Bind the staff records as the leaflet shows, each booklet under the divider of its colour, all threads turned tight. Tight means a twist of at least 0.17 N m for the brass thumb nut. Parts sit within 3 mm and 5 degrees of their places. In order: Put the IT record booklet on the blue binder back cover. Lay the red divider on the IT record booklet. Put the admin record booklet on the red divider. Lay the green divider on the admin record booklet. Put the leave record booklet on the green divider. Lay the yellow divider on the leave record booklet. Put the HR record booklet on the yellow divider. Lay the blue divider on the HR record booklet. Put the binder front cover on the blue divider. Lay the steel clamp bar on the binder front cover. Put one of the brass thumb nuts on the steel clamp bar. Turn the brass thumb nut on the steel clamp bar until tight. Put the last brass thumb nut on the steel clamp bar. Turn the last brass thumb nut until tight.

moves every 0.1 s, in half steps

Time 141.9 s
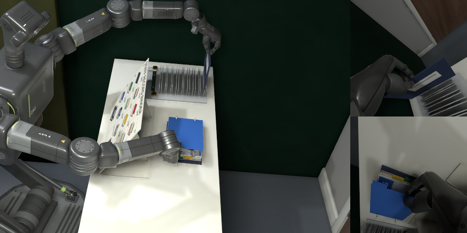C543 R535830564529534589484594470000t514539623i524550625m507552625r490543556l478542551e453777497 L567794680500600507400500502000t514459624i524446625m506446625r490459557l478459552e465750675

L496496498
Rt501509497i498496498m499496498 L496482495
Rt500501500i500499500m500499500 L494456489m500509495r500498499
R496494498t500499500i500501500m500501500 L492420479498498501500e505466476
R496492495t500499500i500501500m500502500 L485392466494496502500e507452470
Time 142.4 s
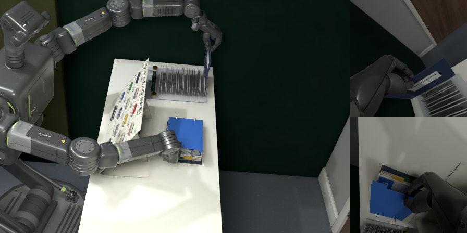C543 R535830564529534589484594470000t514537624i524551626m507553626r490543556l478542551e453777497 L567787679500600507400500502000t514459624i524446625m506446625r490457556l478458551e465747674

R496492491t500498499i500504500m500502499 L472380456485492504500e495448476
R494490482t500498500m500503500 L453380450472484506500e482452496
R491488472t500491500i500512500m500510500r500498504l500499503 L435390449460478507500e464458519
R489484458t501486501i500515500m500514500 L424398452454474509500
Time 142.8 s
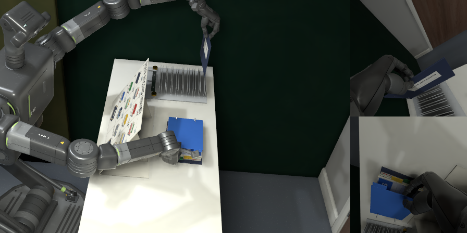C543 R535829561529534589484594470009t514534624i524556626m507558625r490542557l478541551e453776494 L560765669497599490400497493000t514459624i524446625m506446625r490457556l478458551e461737673

R487474452502498499500t501486501i500514500m500514500r500498507l501498506 L417404452451474511500
R488454457503496498500t501493500i500509500e488478464 L415404449448472514500
R486428468510488493500t500498500r500500504l500500503e488472464 L412408448448472514500
R482398476516478485500r500500502l500500502e487472462 L407414449446474515500
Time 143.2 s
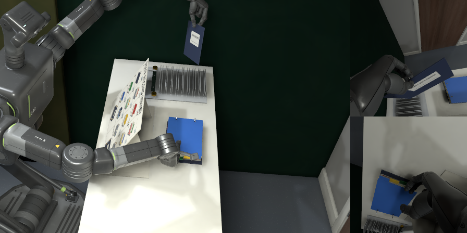C543 R533821553527531591486595472035t515522624i524571626m507572625r490540563l478539557e450773486 L544747658495590458404484478000t514459624i524446625m506446625r490457556l478458551e452733681

R476380485524468479500r500500502e487482465 L403424447447476519500
R474370495529460476500r500500502e492484479 L400434442446480525500
R471372504529454476500l501500501e498486497 L395456439451486531500
R467372509528452477500e507480512 L389482435456492538500
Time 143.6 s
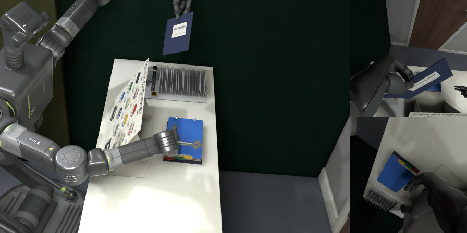C543 R528797552507512599506599488035t515522624i524571626m507572625r490540566l479539559e448769481 L525733647491570429411462474000t514459624i524446625m506446625r490457556l478458551e443735688

R462372516520450480500 L389512435465498546500e479540533
R452374519511450484500 L392540438472506553500e486544528
R440380520496450488500 L399564441482512556500
R425386523482452489500 L401578441487516560500
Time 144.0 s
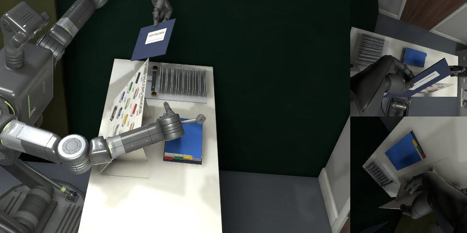C543 R520775555479504598517598500035t515522624i524571626m507572625r490541566l479539559e450761486 L507737636475551418426436483000t514459624i524446625m506446625r490457556l478458551e439743694

R410398530471456484500 L404582442490516557500
R398410534468458477500 L404584444492516556500
R391426541469462468500e477426492 L403580443494516549500
R388444551475466463500e471434481 L403574440495514546500
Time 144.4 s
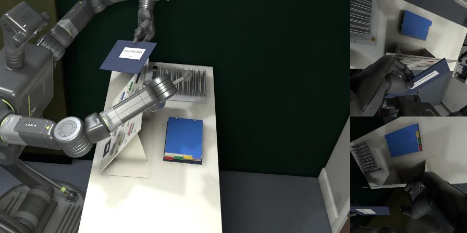C543 R499756561452529583534593487035t515522624i524571626m507572625r490541566l479539559e448746488 L485754624449530420456410495000t514459624i524446625m506446625r490457556l478458551e437751698

R402472553483472468500e476458481 L411556444496512535500
R427500546490482477500 L425538453498508524500
R458512534496490488500 L451516467498504511500
R482510516 L477506482
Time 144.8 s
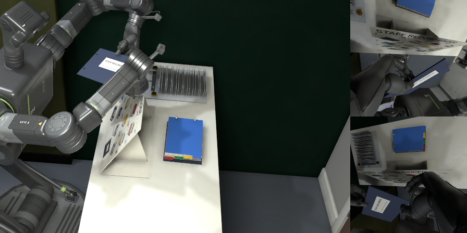C543 R484754570447544572551585485035t515522624i524571626m507572625r490541566l479539559e445740485 L471762615440519422472404498000t514459624i524446625m506446624r490457556l478458551e435755700

L492500493
hold
hold
hold
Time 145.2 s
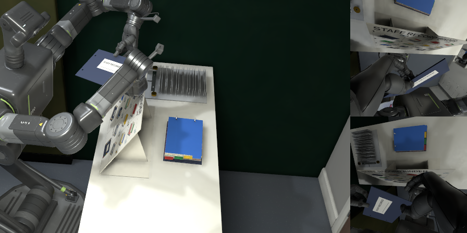C543 R484755571447544572551585486035t515522624i524571626m507572625r490541566l479539559e445741485 L470762615440518422473404498000t514459624i524446625m506446624r490457556l478458551e435755700

hold
L499498498m499508497
L499500498
R496498498
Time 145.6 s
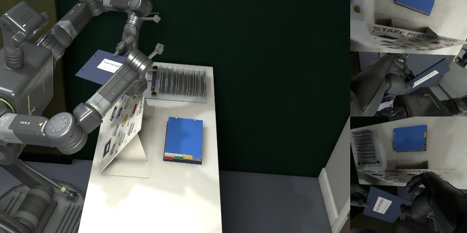C543 R483755571447544572551585486035t515522624i524571626m507572625r490541566l479539559e445741485 L470762615440518422473404498000t514459624i524446625m506446625r490457556l478458551e435755700

hold
hold
hold
R497508502509498506500t500505500i500494500m499495500
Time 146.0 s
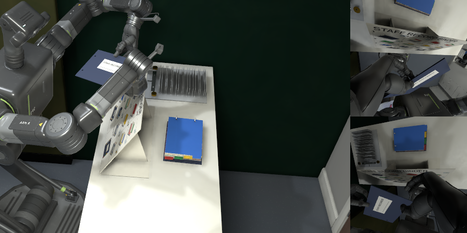C543 R483755571447544572551585486035t515522624i524571626m507572625r490541566l479539559e445741485 L470762615440518422473404498000t514459624i524446625m506446625r490457556l478458551e435755700

R496518508518494511500
R494528512525492517500t500505500i500494500m500495500
R492530513525492517500t500504500i500494500m500495500
R490532517526492518500t500504500i500494500m500495500
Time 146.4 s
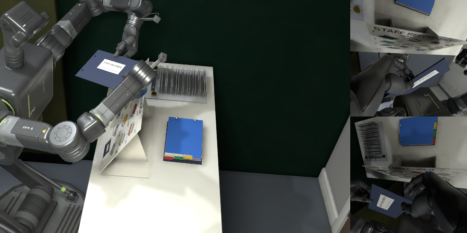C543 R483759573440529575544590500022t515527624i524564626m506566625r490541566l479539559e447749484 L470762615440518422473404498000t514459624i524446625m506446625r490457556l478458551e435755700

R486530521525492517500t500504500i500494500m500495500
R477524527516494511500t500504500i500494500m500495500
R471514531508496504500t500505500i500494500m500495500
R468506534t500505500i499493500m500494500
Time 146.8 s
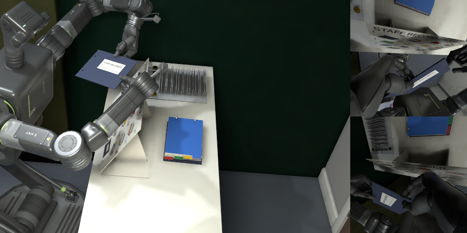C543 R479763578435516575536592512010t515532624i524556626m506559626r490541566l479539559e449757484 L470762615440518422473404498000t514459624i524446625m506446625r490457556l478458551e435755700

R471506531500500500500t500505500i499494500m500494500
R479504518t500505500m500494500
Rt500505500m500495500
R496498498t500505498i499495498m500498498
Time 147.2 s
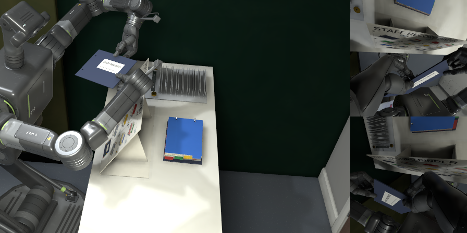C543 R475764583435516575536593512000t515536625i524552626m506552626r490541566l479539559e449758485 L470762615440518422473404499000t514459624i524447625m506446625r490457556l478458551e435755700

Rt501512495i498492497m500496497r500500497l500500498
Rt502519492i498489496m499493495
Rt503521492r500500497l500500497
R497498500t503522492r500500497
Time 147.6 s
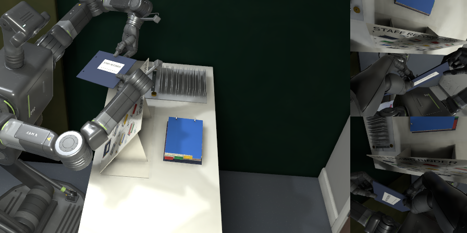C543 R475764583436516575536593512000t515537624i525549625m506550624r490541563l479539557e449758485 L470762615440518422473404499000t514460624i523447625m506446625r490457556l478458551e435755700

Ri496491496l501501498
Rt502521492r500500497l501501498
Ri496489496r500500497l500501498
hold
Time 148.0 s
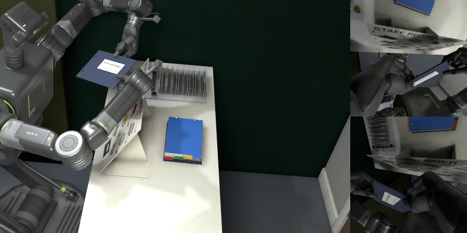C543 R475764583435516575536593512000t515538624i524550626m506551624r490541560l479540554e449758485 L470762615440518422473404498000t514460624i523447625m506446625r490457556l478458551e435755700

Rr500501497l500500498 Lt501489496i499504498m500504498
Lt501500500i500499500m500501500
Rm500494497l500501498 Lt500501500m500499500
Rr499501499 Lt500501500i500498500m500498500
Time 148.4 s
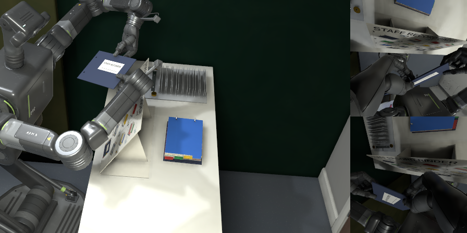C543 R475764583435516575536593512000t515538624i525549625m506551624r491541557l479541552e449758485 L470762615440518422473404499001t514462625i523446625m506445625r490457556l478458551e435755700

Lt500501500i500498500m500498500
Lt500502500i500497500m500497500
Lt501508499i500492500m500491500r500502504l500501501
Lt501512499i500487500m500487500l501502505
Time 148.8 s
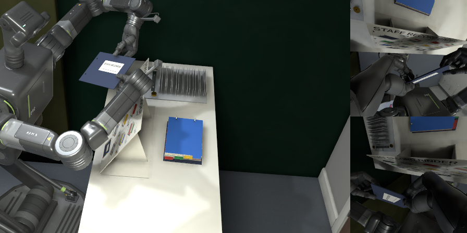C543 R475765583435516575536593512000t515538624i525549625m506552624r490542556l478542551e449758485 L470762615440518422473404499006t513464625i523444625m506442625r490457556l478458551e435755700

Lt501516499i500483500m500484500r500502507l500501504
Lt501514500i500486500m500488500r500500504
Lr500500503l500500502
Rt503521491i495489495m499493497r500501499 Lr500500502
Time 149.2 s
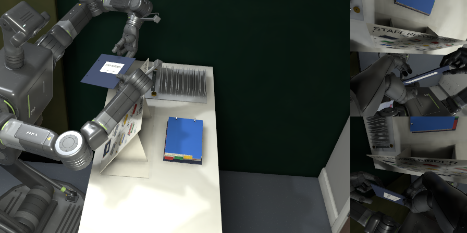C543 R475765583435516575536593512000t515538624i525549625m506552624r490542556l478542551e449758485 L470762615440518422473404499043t515482624i523424625m506424625r490459563l478460556e435755700

Lr500500502
Lr500500502l501500502
L503492508
L516486525r500501501
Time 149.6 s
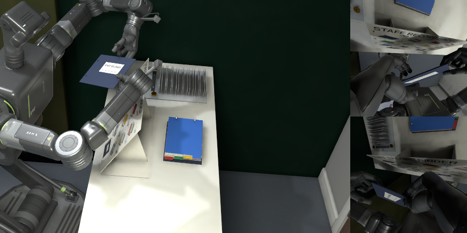C543 R475764583435516575536593512000t515538624i523550625m506552624r490543556l478542551e449758485 L470762615440518422473404499045t515483624i523424625m506424625r490459565l479460558e435755700

L535480544499500496500r500501501l500500501
L552478556499500488500l500501501
R503488488502504499500t504521492m500494498 L567484553497500475500
R512474466505512496500e483486470 L577494540493502460500
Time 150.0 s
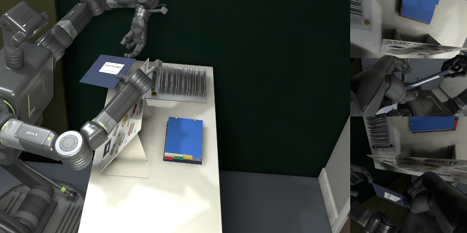C543 R475764583436516575536593512000t515538624i523550625m506552624r490543556l478542551e449758484 L478759624441520422468405499045t515483624i523424625m506424625r490460566l478461559e436754699

R534462445511526492500 L585504527489502448500
R563462433518540487500 L587508520490502443500
R591470435523550488500 L588510522490500443500
R610480440529554489500 L590510523490500443500
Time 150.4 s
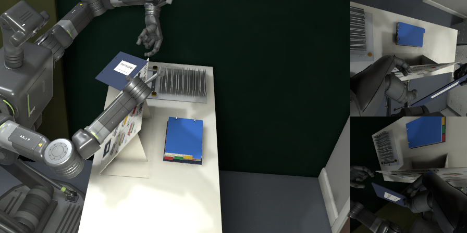C543 R488758572456511589545588511000t515538624i523550625m507551625r490543556l478542551e443757474 L497761630450536421436424506045t515483624i523424625m506424625r490460566l478461559e437754699

R619496452535550497500 L587510523490500443500
R623514458542544506500e501556492 L584510522491500444500e501504502
R619538466546534518500 L573508518491500452500e502502499
R609564476544526529500 L557506513493500463500
